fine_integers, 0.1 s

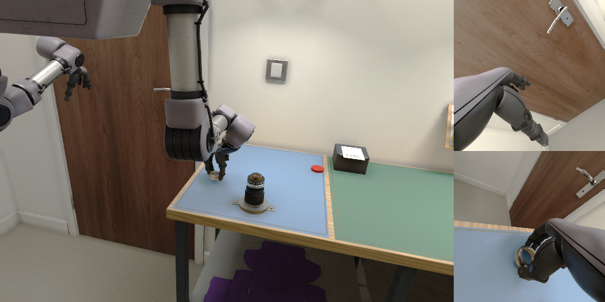R 368 -212 28, 0 0 -100, 62 79 0, 43, tips 15 17 124, 23 75 125, 5 75 125, -11 40 61, -27 38 55. L 419 354 252, 17 30 -94, -98 -2 -18, 96, tips 15 12 123, 26 -105 124, 5 -106 125, -16 -106 122, -40 -102 103. Base. Camera -575 -470 544, 89 21 -40, 25 -97 5
36816,-21178,2785,10210,29685,-16,4309,1492,1688,12417,2299,7473,12509,500,7521,12520,-1144,4031,6072,-2716,3776,5517,41872,35378,25202,-20256,19348,1239,9600,1502,1199,12308,2592,-10543,12444,500,-10619,12530,-1612,-10635,12168,-3972,-10202,10318,0,0,0

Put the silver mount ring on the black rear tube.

35470,-23092,5085,7850,30394,-13,2847,1603,3124,12207,2204,6713,12394,500,6841,12320,-1142,4031,5861,-2714,3775,5400,41893,35330,25199,-20257,19347,1233,9600,1499,1198,12309,2592,-10542,12444,500,-10619,12530,-1612,-10635,12168,-3972,-10202,10319,3,-2,0
